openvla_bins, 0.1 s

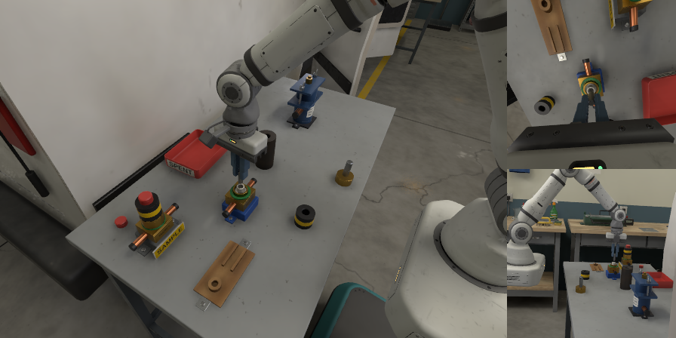R -31 8 658, -3 73 68, -80 -43 42, 11. Base. Camera 1387, 3 -73 -68

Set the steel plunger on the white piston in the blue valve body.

129 131 131 128 128 128 14 128 128 128
